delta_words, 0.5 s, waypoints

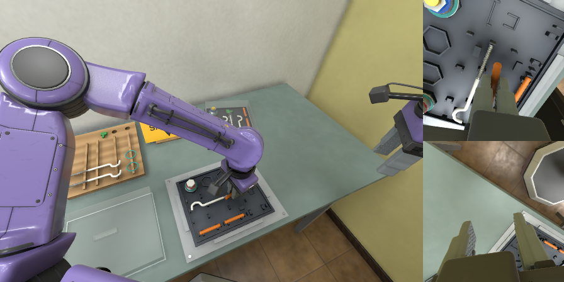R 377 323 237, 0 100 0, -41 0 -91, 50. L 68 508 254, -1 100 0, 55 1 -83, 9. Base. Camera 1433, 0 74 67, 100 0 0

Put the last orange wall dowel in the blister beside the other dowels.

R right 0 tipaway 0 L right 72 down 23 near 32 cw 11 close 9 B500500500
